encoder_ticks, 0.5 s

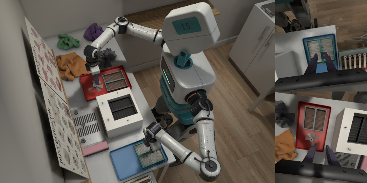R joints 97 36 -89 83 -85 96 -138, 526 -199 174, 0 0 -100, -9 100 0, 41. L joints 106 75 -111 136 -91 83 -113, 312 287 85, 0 0 -100, -12 99 0, 30. Torso joints 338. Base. Camera 541 709 1386, -17 -52 -84, -96 26 3
3156,2455,1041,2992,1086,3146,483,41,3249,2899,783,3594,1007,2992,763,30,338,0,0,2048

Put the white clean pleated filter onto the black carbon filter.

3156,2455,1040,2993,1085,3145,483,41,3201,2894,759,3588,945,2951,771,30,339,0,0,2048
